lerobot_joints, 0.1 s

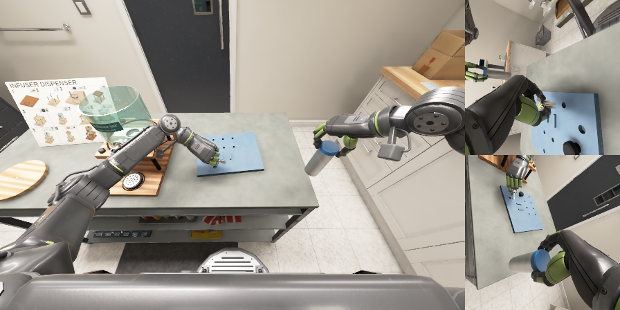R joints 90 84 -81 126 88 -59 -5, 410 -290 244, 13 -12 -98, 70 72 1, 44, tips 15 13 124, 24 72 125, 6 73 125, -10 42 56, -22 42 51. L joints 50 33 -53 85 97 -76 -108, 485 78 81, 36 -35 -87, 70 71 0, 9, tips 15 -30 124, 16 -64 125, 6 -44 66, -10 -41 59, -21 -40 53. Torso joints 459. Base. Head 0 52. Camera 99 -2 601, 62 0 -78, 0 -100 0
{"right_j1.pos": 90.1, "right_j2.pos": 84.2, "right_j3.pos": -81.2, "right_j4.pos": 126.3, "right_j5.pos": 88.1, "right_j6.pos": -59.2, "right_j7.pos": -5.0, "right_grip.pos": 46, "right_thumb_x.pos": 14.8, "right_thumb_y.pos": 12.9, "right_thumb_z.pos": 124.4, "right_index_x.pos": 24.2, "right_index_y.pos": 71.6, "right_index_z.pos": 125.3, "right_middle_x.pos": 5.9, "right_middle_y.pos": 73.0, "right_middle_z.pos": 124.9, "right_ring_x.pos": -10.0, "right_ring_y.pos": 42.3, "right_ring_z.pos": 56.0, "right_little_x.pos": -21.9, "right_little_y.pos": 41.7, "right_little_z.pos": 50.9, "left_j1.pos": 49.8, "left_j2.pos": 33.3, "left_j3.pos": -52.6, "left_j4.pos": 85.3, "left_j5.pos": 97.1, "left_j6.pos": -76.4, "left_j7.pos": -108.4, "left_grip.pos": 10, "left_thumb_x.pos": 15.3, "left_thumb_y.pos": -29.7, "left_thumb_z.pos": 124.0, "left_index_x.pos": 16.0, "left_index_y.pos": -64.0, "left_index_z.pos": 124.9, "left_middle_x.pos": 6.3, "left_middle_y.pos": -43.9, "left_middle_z.pos": 66.4, "left_ring_x.pos": -9.8, "left_ring_y.pos": -40.8, "left_ring_z.pos": 58.6, "left_little_x.pos": -21.3, "left_little_y.pos": -39.9, "left_little_z.pos": 53.0, "t1.pos": 459.1, "forward.pos": 0.0, "left.pos": 0.0, "turn_left.pos": 0.0, "pan.pos": 0.0, "tilt.pos": 51.5}

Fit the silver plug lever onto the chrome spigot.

{"right_j1.pos": 90.2, "right_j2.pos": 84.2, "right_j3.pos": -81.1, "right_j4.pos": 126.4, "right_j5.pos": 88.2, "right_j6.pos": -59.3, "right_j7.pos": -5.0, "right_grip.pos": 31, "right_thumb_x.pos": 16.0, "right_thumb_y.pos": 31.1, "right_thumb_z.pos": 122.2, "right_index_x.pos": 22.6, "right_index_y.pos": 61.8, "right_index_z.pos": 123.3, "right_middle_x.pos": 5.8, "right_middle_y.pos": 64.0, "right_middle_z.pos": 122.3, "right_ring_x.pos": -10.4, "right_ring_y.pos": 41.8, "right_ring_z.pos": 56.7, "right_little_x.pos": -21.5, "right_little_y.pos": 41.7, "right_little_z.pos": 50.7, "left_j1.pos": 49.9, "left_j2.pos": 33.5, "left_j3.pos": -52.5, "left_j4.pos": 85.7, "left_j5.pos": 97.2, "left_j6.pos": -76.7, "left_j7.pos": -108.0, "left_grip.pos": 0, "left_thumb_x.pos": 16.2, "left_thumb_y.pos": -40.3, "left_thumb_z.pos": 121.3, "left_index_x.pos": 17.3, "left_index_y.pos": -54.1, "left_index_z.pos": 122.0, "left_middle_x.pos": 6.3, "left_middle_y.pos": -43.9, "left_middle_z.pos": 63.9, "left_ring_x.pos": -9.9, "left_ring_y.pos": -41.5, "left_ring_z.pos": 56.4, "left_little_x.pos": -21.0, "left_little_y.pos": -40.2, "left_little_z.pos": 52.3, "t1.pos": 458.9, "forward.pos": 0.0, "left.pos": 0.0, "turn_left.pos": 0.0, "pan.pos": 0.0, "tilt.pos": 51.5}
